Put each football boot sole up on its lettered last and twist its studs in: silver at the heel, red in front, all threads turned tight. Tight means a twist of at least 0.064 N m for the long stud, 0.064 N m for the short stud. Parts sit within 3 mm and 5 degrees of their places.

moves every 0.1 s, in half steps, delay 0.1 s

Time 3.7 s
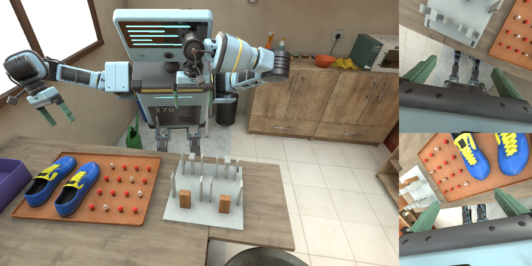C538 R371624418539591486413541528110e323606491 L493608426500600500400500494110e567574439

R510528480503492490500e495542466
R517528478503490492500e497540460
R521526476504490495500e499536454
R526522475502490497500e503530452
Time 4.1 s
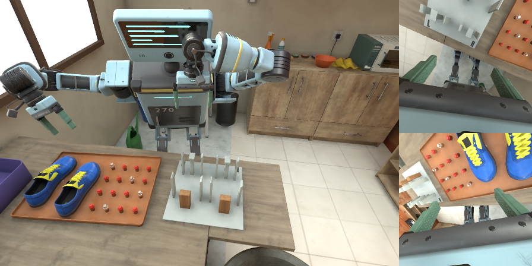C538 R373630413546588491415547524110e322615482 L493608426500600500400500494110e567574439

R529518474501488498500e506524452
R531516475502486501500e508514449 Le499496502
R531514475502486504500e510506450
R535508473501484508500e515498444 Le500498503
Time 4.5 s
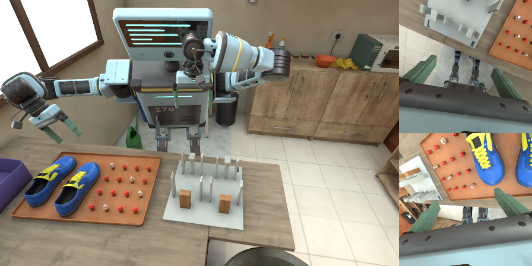C538 R379635408547588496413547517110e324618471 L493608426500600500400500494110e567573440

R535506473500484510500e515490446 Le500500503
R531504478500486510500e514490451
R527500480500488510500e517482458 Le500500500
R524498481500490513500e517476460 Le498500499
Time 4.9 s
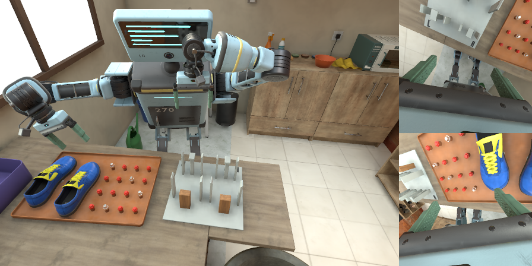C538 R387636402539592502408539505110e327616460 L493608426500600500400500494110e567573440

R522496481498490516500e519472464
R518496483498490516500e519474464
R514494485498492516500e519470472 Le500504497
R511494486498494516500e518466476
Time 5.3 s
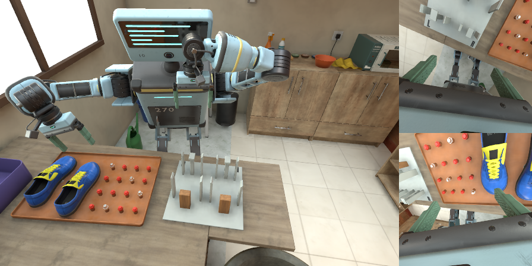C538 R391635399529596504404529499110e332609452 L493608426500600500400500494110e567573440

R510490487498494516500e518464479
R506488489498494516500e517468480
R503490490498496516500e515468486
R500490490496498515500e514468491
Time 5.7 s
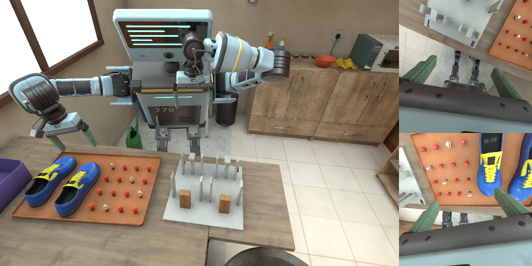C538 R393633396517599504402517494110e335602448 L493608426500600500400500494110e567574440

R499488492496498515500e513472492
R498488493498498513500e512474494
R498490493497498510500e511476496
R496492495498500509500e510478497
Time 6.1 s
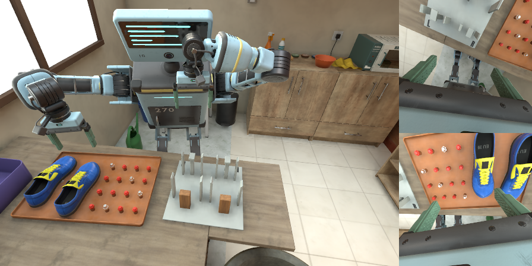C538 R392630394506600501400506493110e338596447 L493608426500600500400500494110e567574440

R496494495498500509500
R498494496498500506500
R498496499499500504500
R498498499
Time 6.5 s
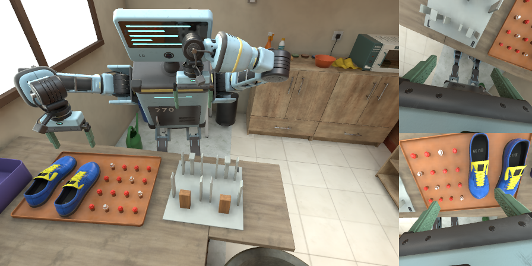C538 R392629393501600500400501493110e339593446 L493608426500600500400500494110e567574440

hold
R500500500
hold
hold
L526512492
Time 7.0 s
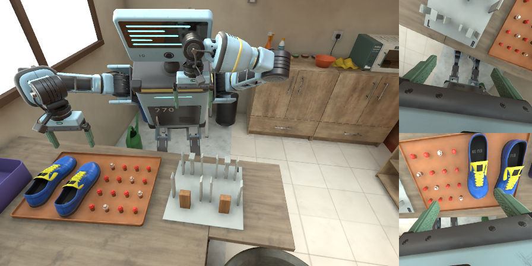C538 R392629393500600500400500493110e340593446 L493608426500600500400500494110e567574440

L556524482
L576532475
L587536470
L590538470
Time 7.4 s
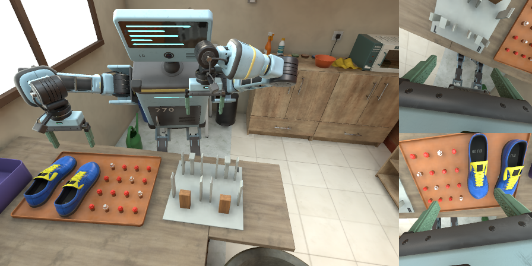C538 R392629393500600500400500493110e340593446 L509614421499600500400499494110e580582443

L590538470e562542534
L590540470
L591540471501500498500
R500500500 L591538471
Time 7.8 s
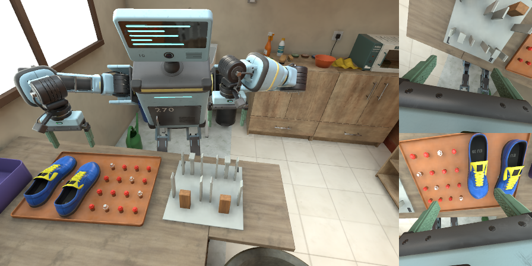C538 R392629393500600500400500493110e340593446 L529623414499600500400499494110e593593450

L587536470
L571530475
L552522484
L527512490
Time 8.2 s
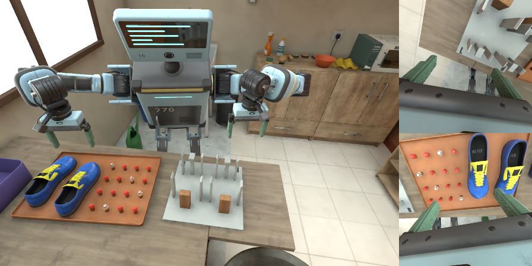C538 R392629393500600500400500493110e340593446 L545630409500600500400500494110e600600457

hold
hold
hold
hold
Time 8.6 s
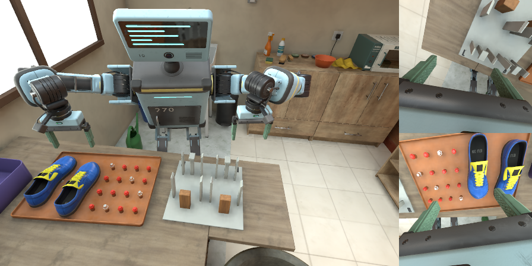C538 R392629393500600500400500493110e340593446 L546630408500600500400500493110e600600457

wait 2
R500502500e500490503 L500502500e499488504
Re499486504 Le501486506
Re498486503 Le502488504
Re498486503 L500502500e502488504
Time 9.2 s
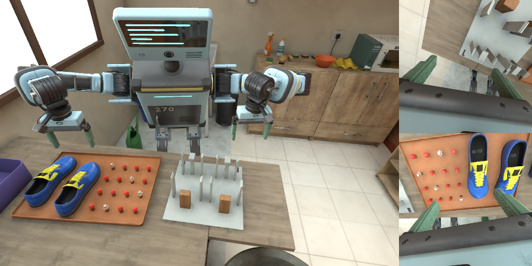C538 R392629393500600500400500493110e339591447 L546630408500600500400500493110e601598458

Re498482503 Le502484504
R498504499e498478503 Le502480507
Re498474503 L500502500e502476507
Re498472503 Le502474507
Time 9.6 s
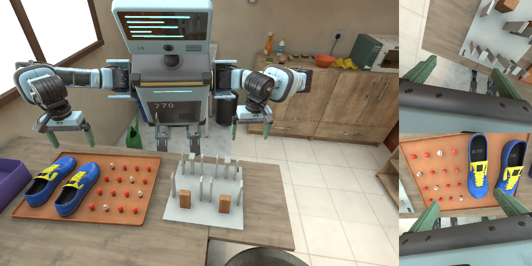C538 R392629393500600500400500493110e339586447 L546630408500600500400500493110e601594459

R500502500e499468504 Le501468508
Re499468504 L500504500e501468508
Re501464506 Le498468509
R500500500499500502500e504462505 Le497466510
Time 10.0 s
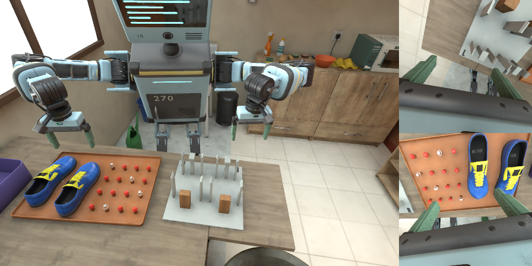C538 R392629393500600500400500493110e339579449 L546630408500600500400500493110e601587461

Re502470504 L500502503e497470508
Re504468505 Le497468510
R500498500e507456508 L500498500e493460510
Re508460506 Le492464507
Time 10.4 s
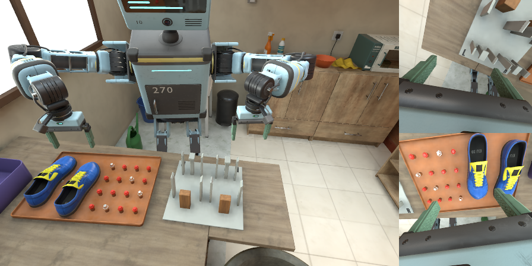C538 R392629393500600500400500493110e340570450 L546630408500600500400500493110e600579463

Re506470505 L500500500e492472507
R499502502e506478505 Le494480505
R500492500e505478506 L500494500e494478508
Re505488504 L500500503e496486505
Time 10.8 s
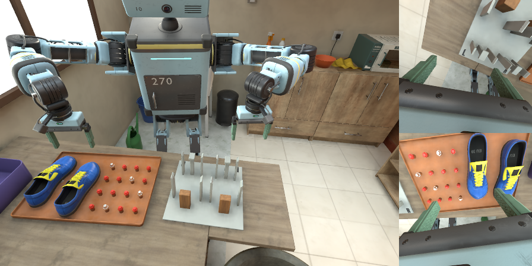C538 R392629393500600500400500493110e342565450 L546631409500600500400500493110e599573465

Le498490503
hold
L501498498
hold
